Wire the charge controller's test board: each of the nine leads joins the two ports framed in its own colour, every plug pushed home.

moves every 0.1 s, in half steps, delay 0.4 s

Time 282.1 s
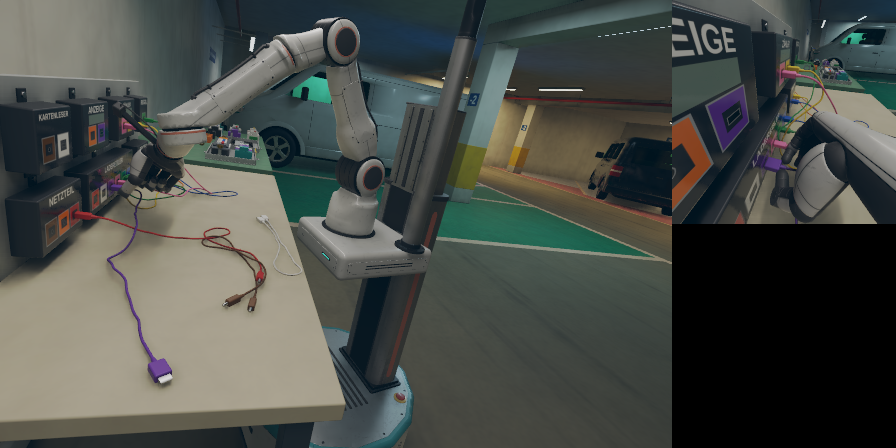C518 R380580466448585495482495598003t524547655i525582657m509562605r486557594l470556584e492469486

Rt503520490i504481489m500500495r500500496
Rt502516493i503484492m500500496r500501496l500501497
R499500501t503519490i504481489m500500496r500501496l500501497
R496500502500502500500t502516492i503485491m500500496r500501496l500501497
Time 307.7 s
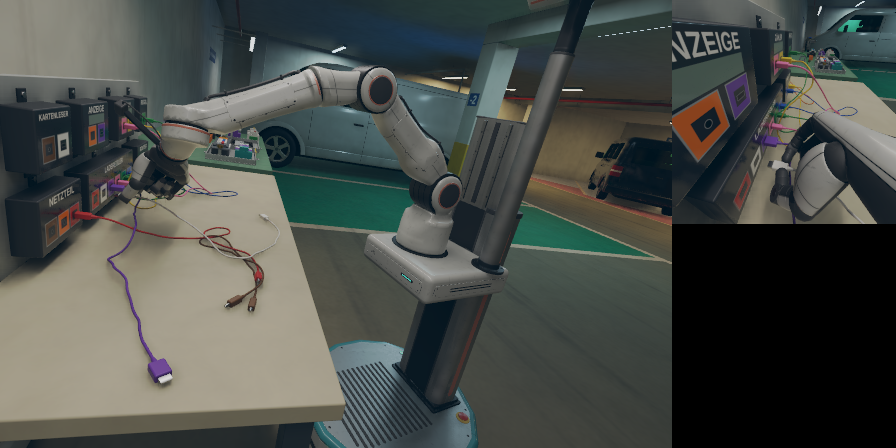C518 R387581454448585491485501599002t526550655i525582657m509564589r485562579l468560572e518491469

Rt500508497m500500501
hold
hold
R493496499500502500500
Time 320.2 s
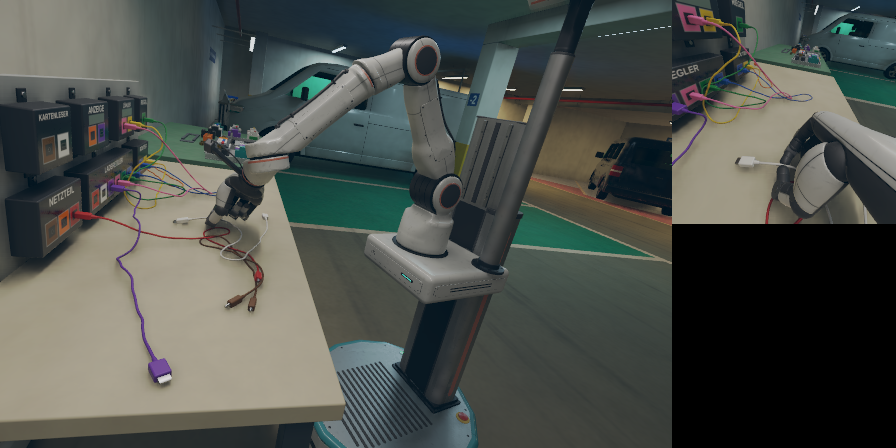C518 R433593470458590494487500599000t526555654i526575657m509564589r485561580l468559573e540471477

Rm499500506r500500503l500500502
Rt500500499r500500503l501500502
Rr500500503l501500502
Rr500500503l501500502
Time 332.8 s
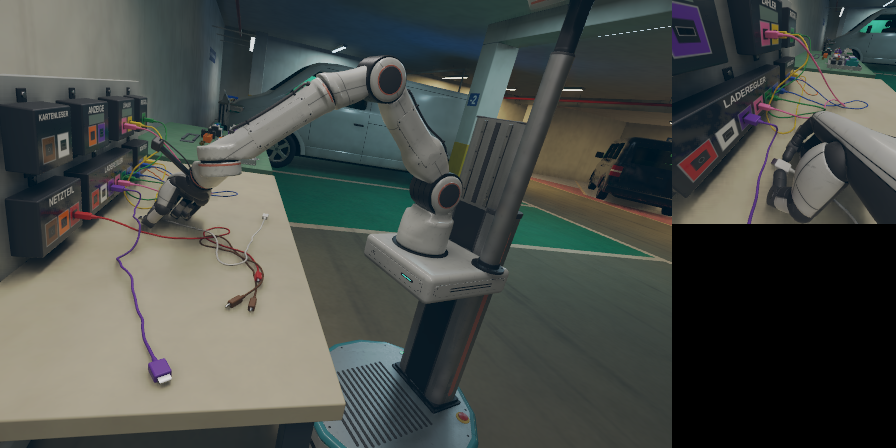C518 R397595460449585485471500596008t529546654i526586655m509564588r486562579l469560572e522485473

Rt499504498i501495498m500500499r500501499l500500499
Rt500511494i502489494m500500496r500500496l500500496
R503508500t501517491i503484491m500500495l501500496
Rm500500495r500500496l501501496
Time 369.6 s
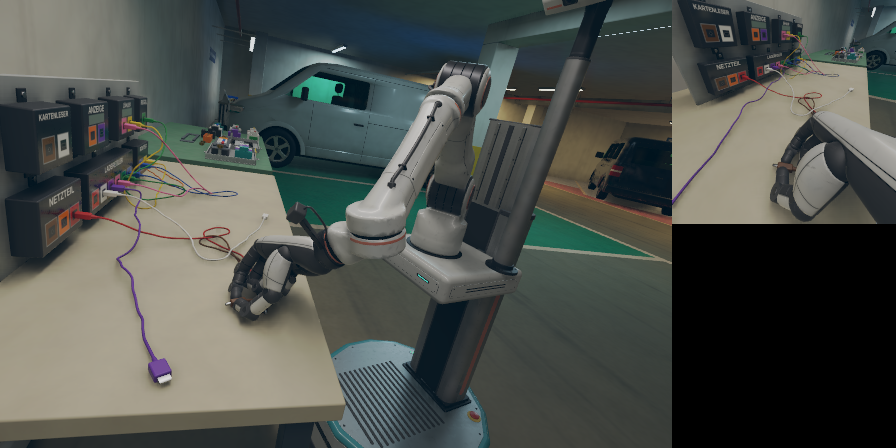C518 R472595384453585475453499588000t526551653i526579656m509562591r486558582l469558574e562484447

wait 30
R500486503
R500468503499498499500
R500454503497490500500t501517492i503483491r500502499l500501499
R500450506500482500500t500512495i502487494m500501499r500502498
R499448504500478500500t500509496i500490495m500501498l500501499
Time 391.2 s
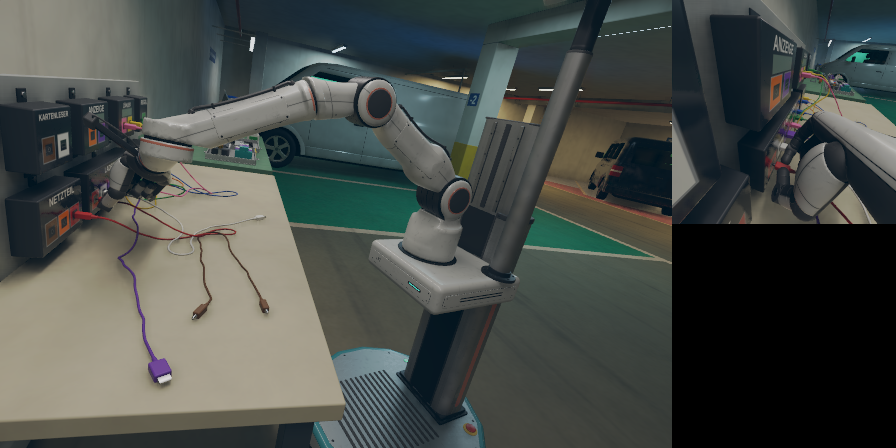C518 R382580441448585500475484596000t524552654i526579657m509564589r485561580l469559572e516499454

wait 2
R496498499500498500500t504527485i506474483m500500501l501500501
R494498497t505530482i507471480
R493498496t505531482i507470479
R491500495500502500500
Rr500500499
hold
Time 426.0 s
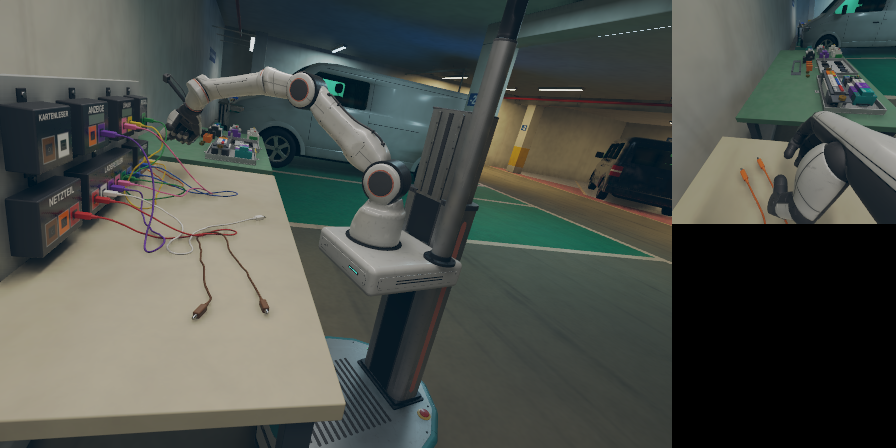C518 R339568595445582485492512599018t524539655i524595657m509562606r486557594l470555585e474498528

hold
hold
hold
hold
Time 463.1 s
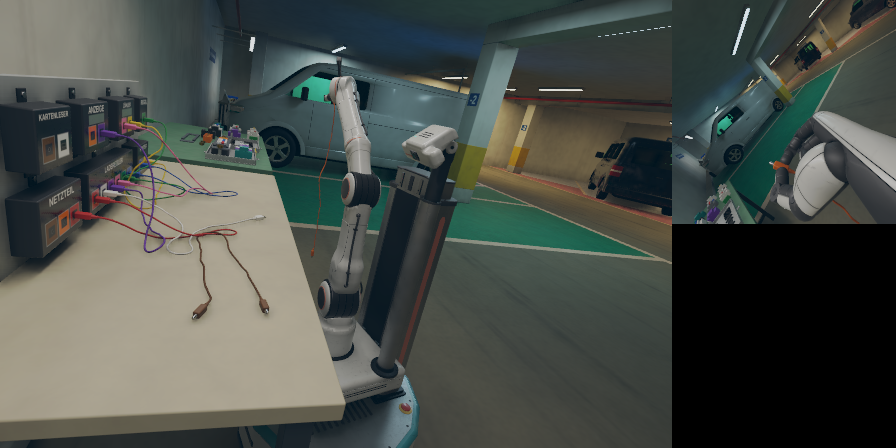C518 R494502647445524580582500557000t526551654i526578657m509564588r485562579l468559572e528558501

hold
hold
hold
R499494499
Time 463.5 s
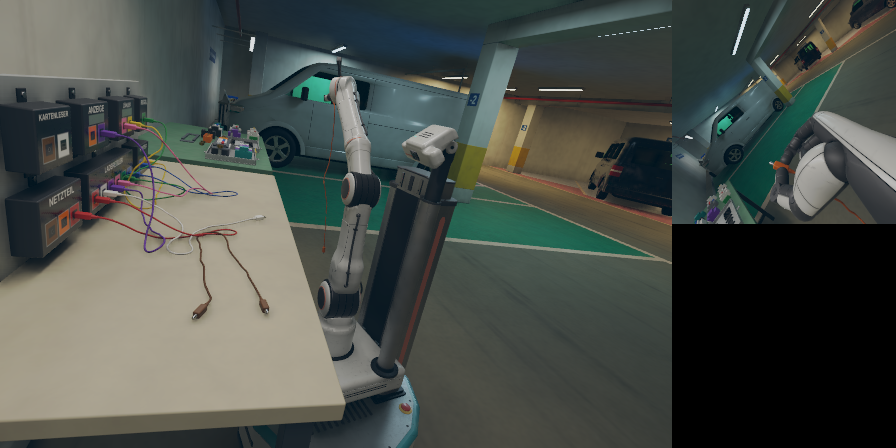C518 R494502647445524580582500557000t526551654i526578657m509564588r485562579l468559572e528558501

R499488499e500488500
R499480499e500478497
R500474497e500472497
R500470497e501470499
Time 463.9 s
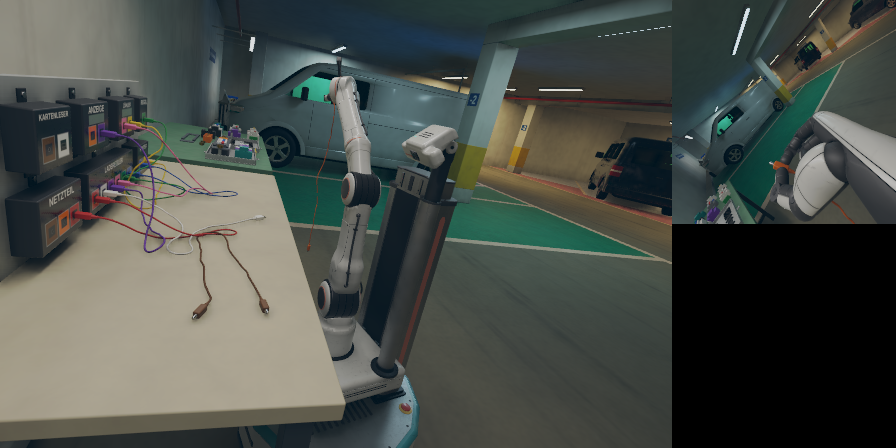C518 R494502647445524580582500557000t526551654i526578657m509564588r485562579l468559572e528558501

R500462497t502519490i504482490e500464500
R499456499t501514493i503486493e500460503
R500452500t500510495i502490495m500500499r500500499l500501499e497458506
R499448499t500509496i502491496e497458509
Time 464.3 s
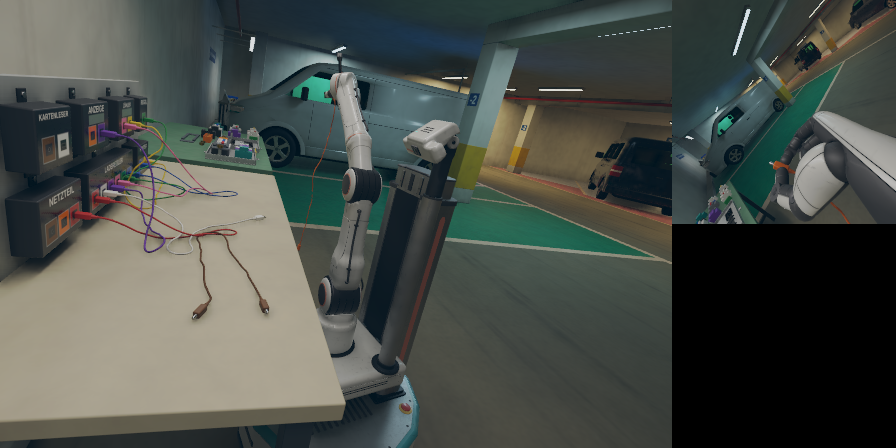C518 R494497647445524580582500557000t526551654i526578657m509564588r485562579l468559572e528553501

R500450497l501500500e497458506
R500456497m500500501e500458500
R500458497e501460499
R499458499e500460500
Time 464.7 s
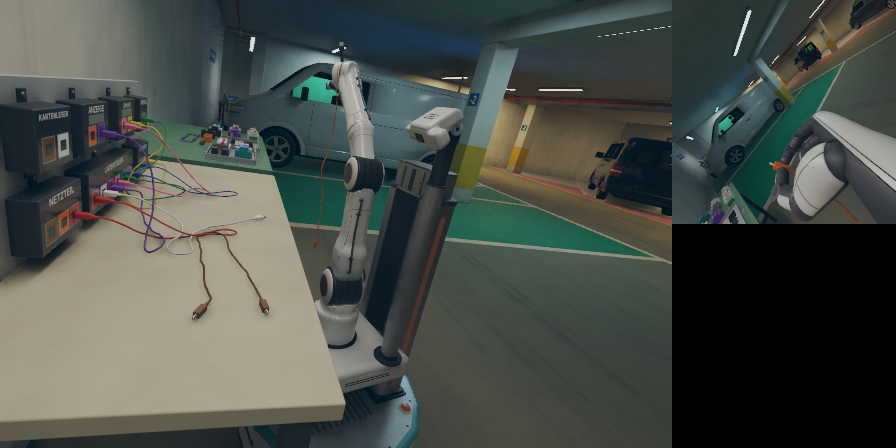C518 R494489647445524580582500557000t525551654i527578658m509564588r485562579l468560572e527546502

R499458499e500460500
R499460499e500460497
R500458497e501460499
R500460497e500460497
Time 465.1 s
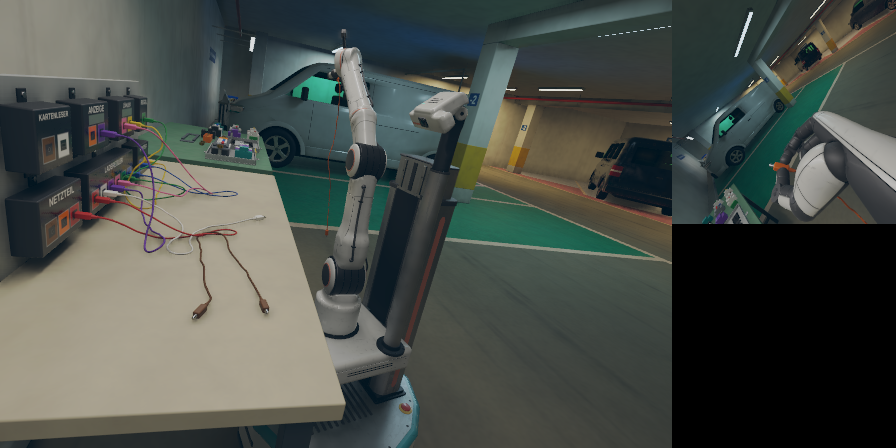C518 R494477647445524580582500557000t524551654i527578658m509564589r485562578l469560571e527535503

R500458497e500460500
R499458499e500460500
R499458499e501458499
R499458499e501458499
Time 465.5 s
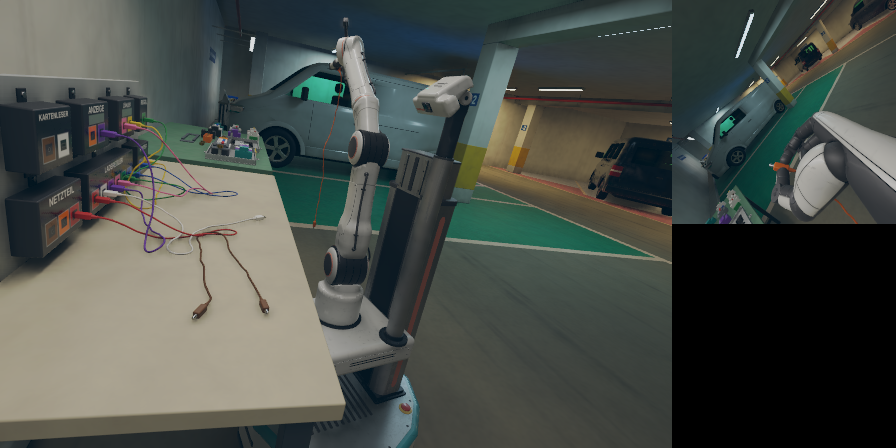C518 R494470647445524580582500557000t524551654i527578658m509564589r485562578l469560571e527528503

R500458497e501458499
R500456497e500460500
R500458497t503509496i501490495r500500501e500460500
R499458499e500460500
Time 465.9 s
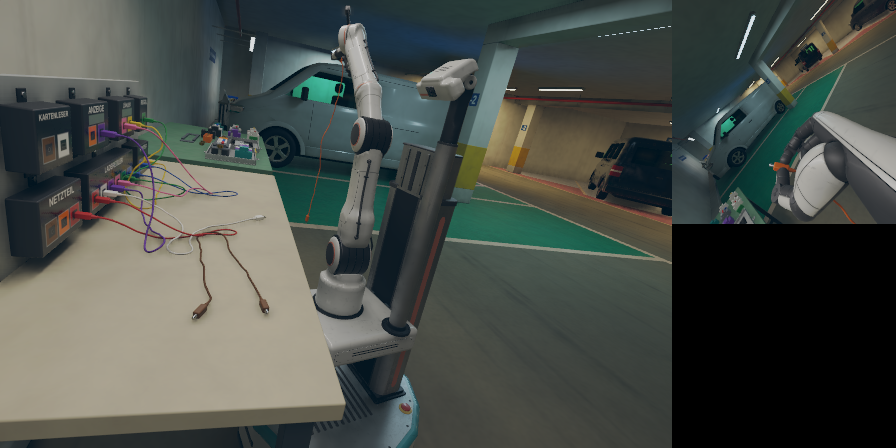C518 R494460647445524580582500557000t524551654i527578658m509564589r485562578l469560571e527517503

R499460499e501460499
R499460499e500460497
R498456496e500458500
R498458496e501458499
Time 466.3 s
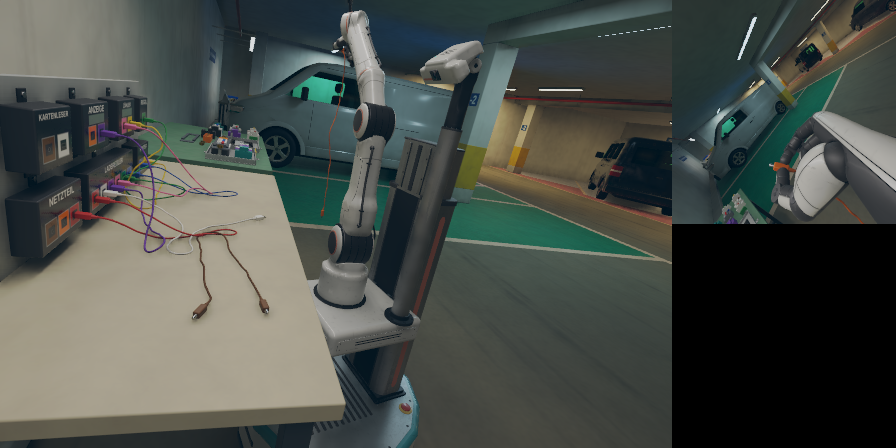C518 R494450647445524580582500557000t525551654i526578658m509564589r486562579l469560572e527508503

R500456497e500458500
R499456499e499460501
R499458499e500460500
R499458499e500458500
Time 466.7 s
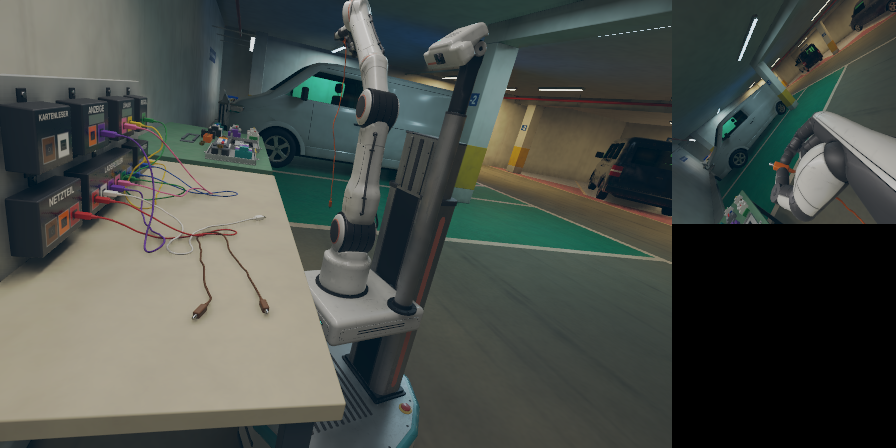C518 R494441647445524580582500557000t525551654i526578658m509564589r486562579l469560572e527498503

R500458497e501458499
R500458497e501458499
R500460497e501460499
R500456497e500460500
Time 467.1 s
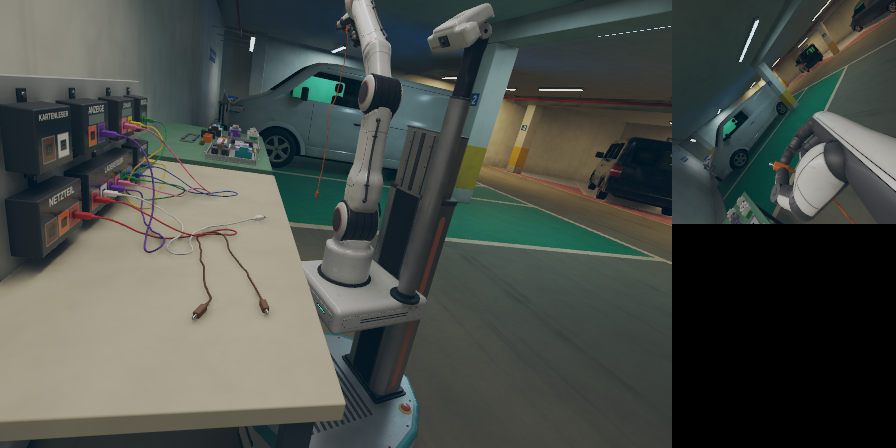C518 R494433647445524580582500557000t525551654i526578658m509564589r486562579l469560572e527492503

R500454497e499458501
R499458499e500458500
R499460499e500460500
R498460496e500460497
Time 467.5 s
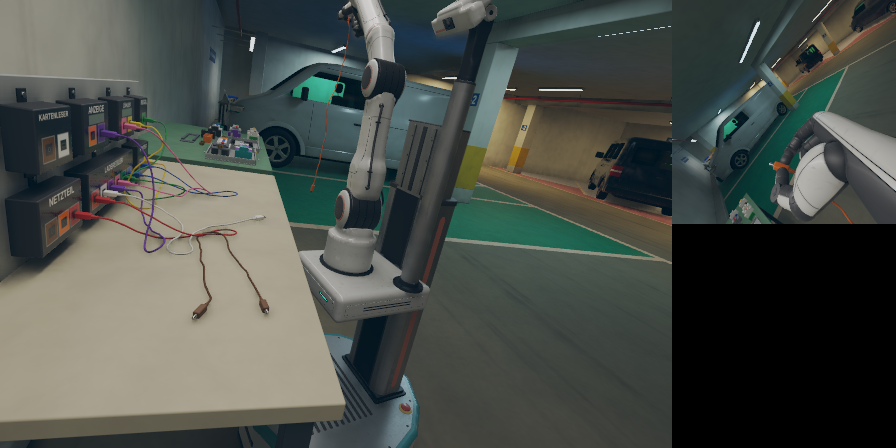C518 R494423647445524580582500557000t525551654i526578658m509564589r486562579l469560572e527480503

R498460496e501460499
R499458499e500460500
R499462499e500460497
R500466497e503460491
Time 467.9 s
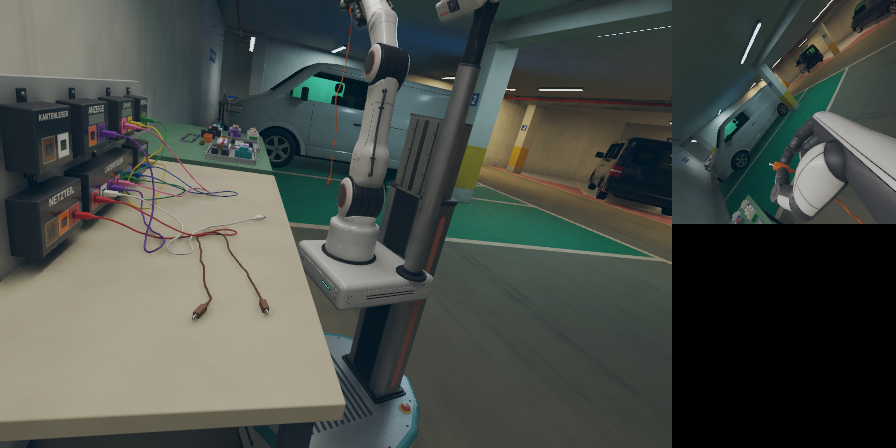C518 R494414647445524580582500557000t525551654i526578658m509564589r486562579l469560572e527471503

R498472496e504464490
R500482497e501476496
R499488499e500488500
Re499496501
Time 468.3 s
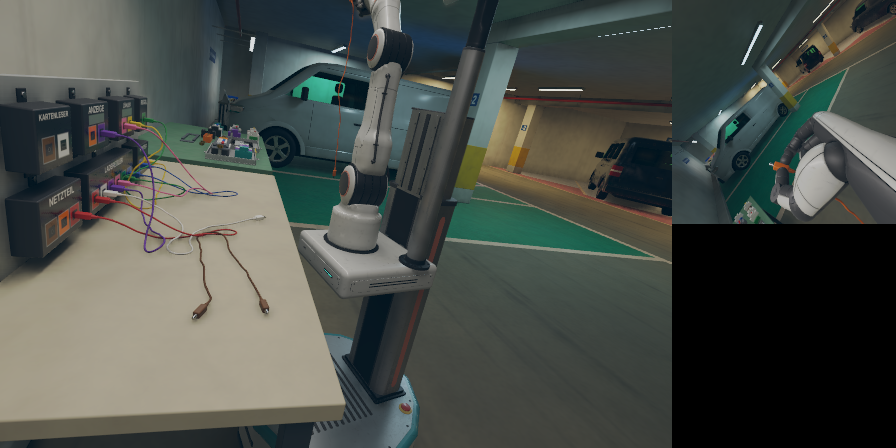C518 R494407647445524580582500557000t525551654i526578658m509564589r486562579l469560572e527464502

hold
hold
hold
hold
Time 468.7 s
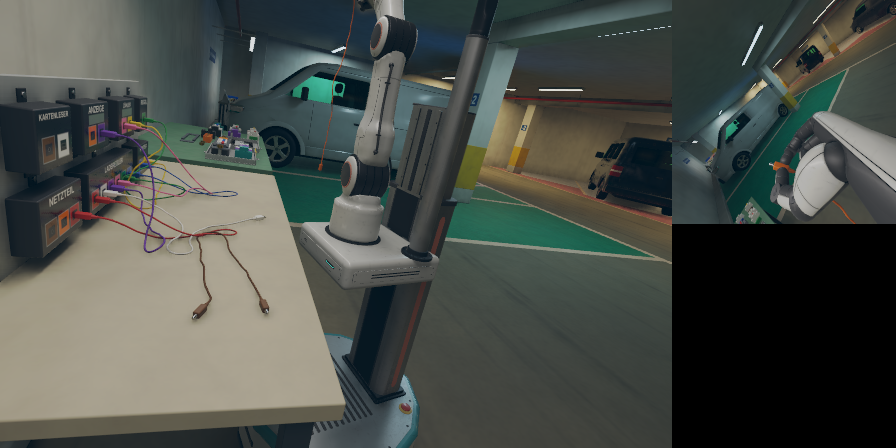C518 R494402647445524580582500557000t525551654i526578658m509564589r486562579l469560572e528458501

hold
hold
hold
R466494493500496500500
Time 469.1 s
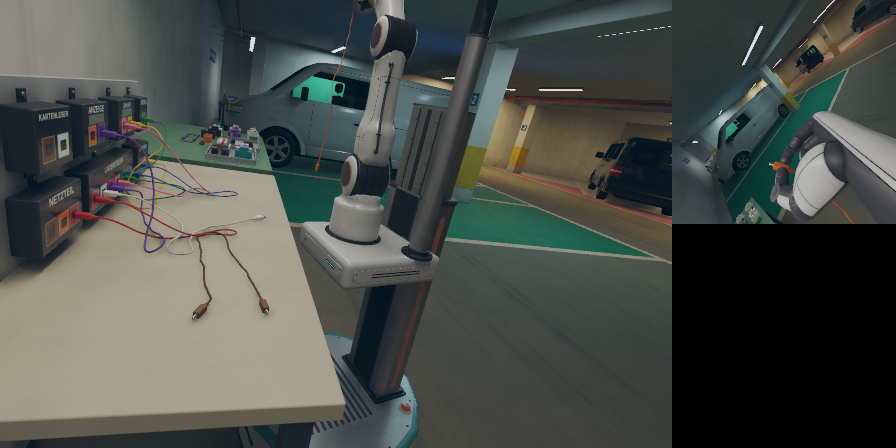C518 R494402647445524580582500557000t525551654i526578658m509564589r486562579l469560572e528459501

R432490488500494500500
R408490487500490500500
R401490486500488500500t502511495i502489493
R396490482500488500500t503513494i503487492
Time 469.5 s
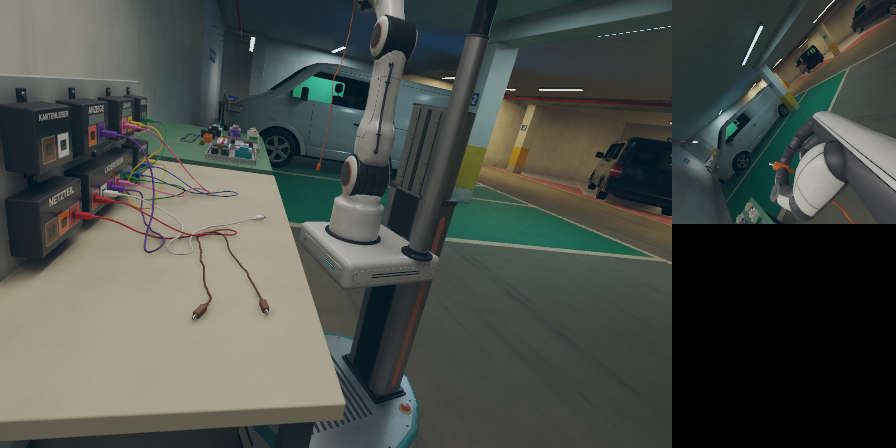C518 R494402647445524580582500557000t525551654i526578658m509564589r486562579l469560572e528459501

R397492478501488501500t503515493i503485491
R400494475501486501500t503517492i504483490
R400498472500486500500t503518491i504482489
R401502468500486500500t503519490i504481488
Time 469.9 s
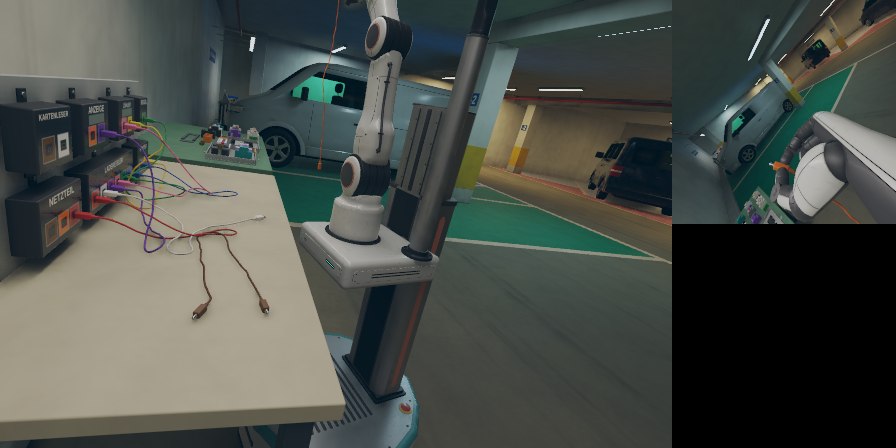C518 R473400644439525575578500563000t525551654i526578657m509564589r486562579l469560572e523459508

R404506462501486501500
R410508456500488500500
R411512452499488499500
R412518448498486496500
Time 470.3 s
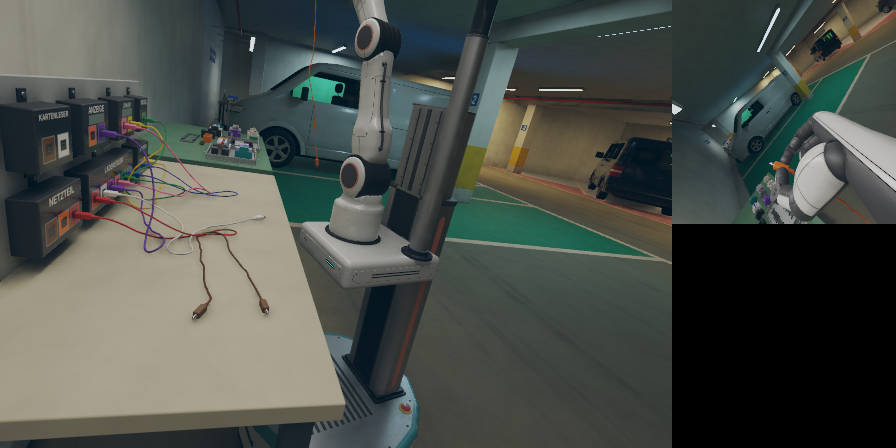C518 R450400638433525570572500569000t526551654i526578657m509564589r486562579l469560572e517460512

R418524442496486493500
R426526439494488492500
R427530434491488492500
R433534431491488492500
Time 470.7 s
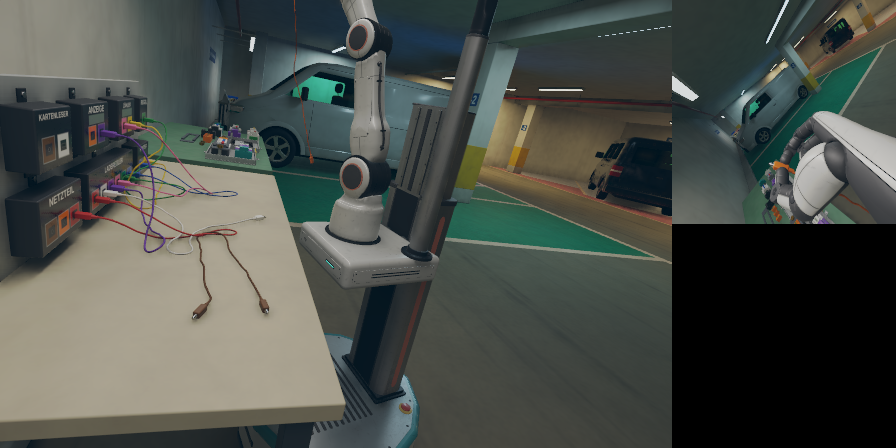C518 R432402630428526565567500574000t526551654i527578657m509564589r486562579l469560572e513461512

R440538430491488489500
R448542427493490487500
R454548424493490487500
R461550422491490489500
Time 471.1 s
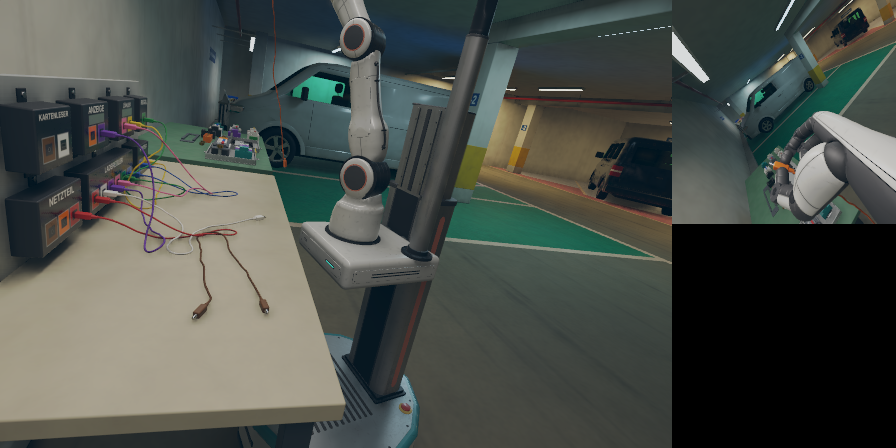C518 R414409616425532558561500579000t526551654i527578657m509564589r486562579l469560572e509462511

R468554420491492489500
R476558420491494486500
R482560420490494485500
R486562421490492485500
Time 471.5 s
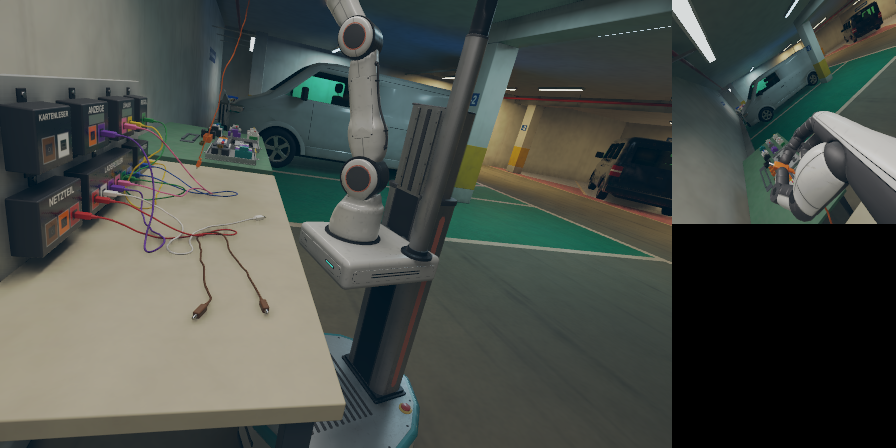C518 R401420597424543550555499584000t526551654i527578657m509564589r486562579l469560572e509461506

R491562422490492485500
R496564422490494485500
R500564424490494485500
R502566422491494483500
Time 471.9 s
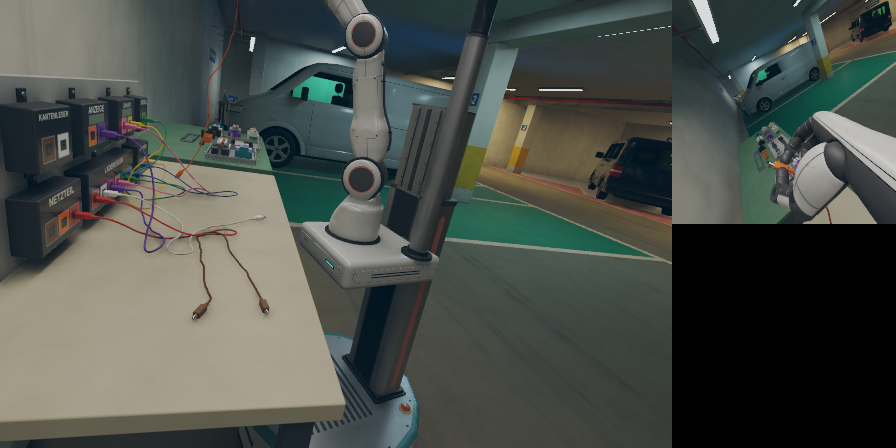C518 R395434579427553544551499586000t526551654i527578657m509564589r486562579l469560572e513460502

R505568422491494483500
R503568423491494486500
R505568425493494487500
R506568426493494487500
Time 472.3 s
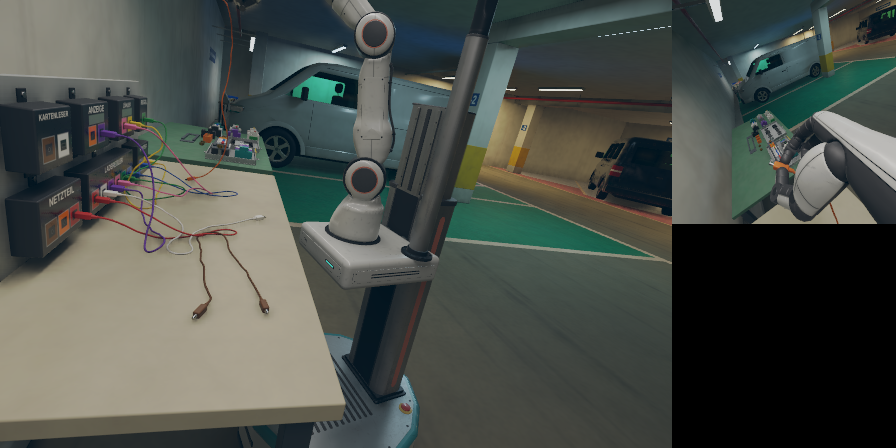C518 R394447564431562538548499588000t526551654i527578657m509564589r486562579l469560572e517459500

R506568423494492489500
R506568423494492489500
R506564429494492489500
R502540458
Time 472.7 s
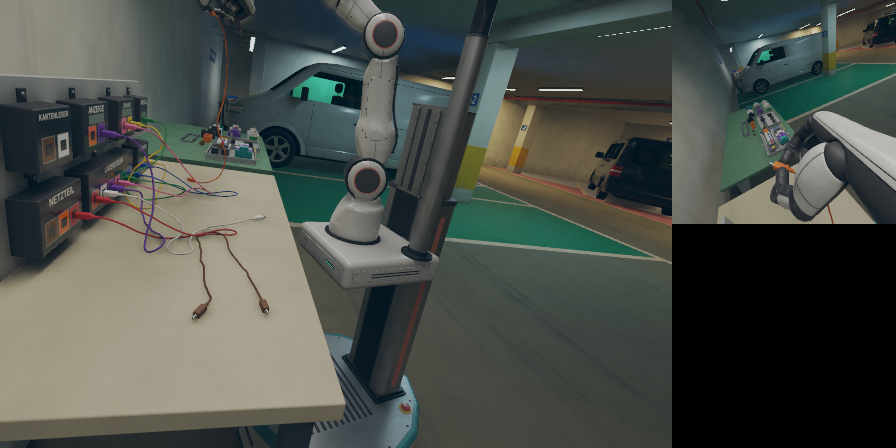C518 R395462546436570532544499590000t526551654i527578657m509564589r486562579l469560572e521459498

R501514487
hold
Rt503515493i503484491r500500499
Rt502511496i501489494m500500499r500501498l500501499
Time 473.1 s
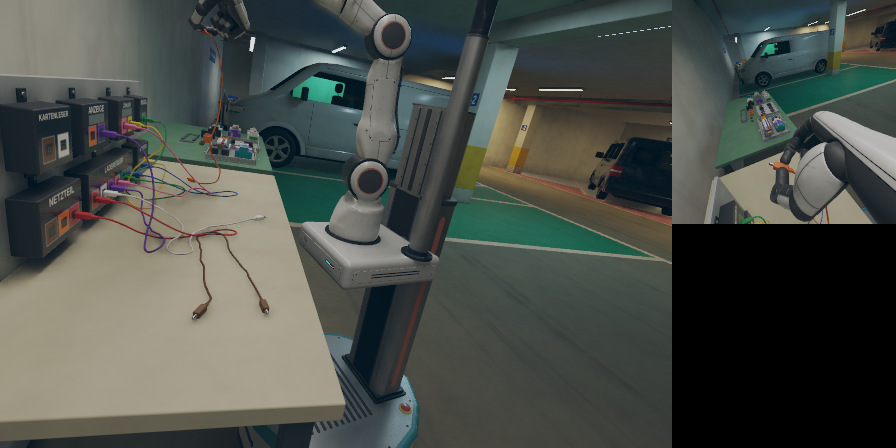C518 R397477529440575527539498592000t526551654i527578657m509564589r486562579l469560572e524459498

Rt502508497i498490495r500500499
R503498503t502509496i493490494
Ri500491495l501499501
hold
